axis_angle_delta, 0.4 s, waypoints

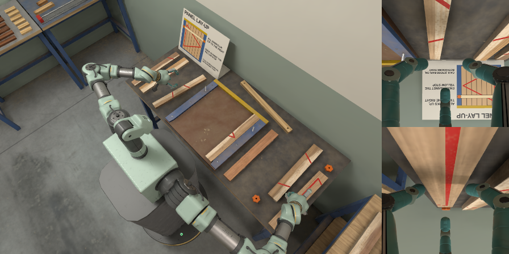R 507 -553 890, 68 -1 -73, 38 86 34, 71, tips 0 -44 146, 38 22 147, -38 22 147. L 481 417 986, 68 0 -73, -36 87 -34, 61, tips 0 39 147, 34 -19 147, -33 -19 147. Base. Camera -11 -448 2163, 26 40 -88, 75 -66 -8

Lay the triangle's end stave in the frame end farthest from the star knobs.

right position: 0.0 0.1 -1.2; gripper: 7.2; thumb: 0.0 0.0 0.0; index: 0.1 0.0 0.0; middle: -0.1 0.0 0.0
left position: 0.0 0.0 0.0; gripper: 6.1; thumb: 0.0 0.0 0.0; index: 0.0 -0.1 0.0; middle: 0.0 0.0 0.0
base: 0.0 0.0 0.0
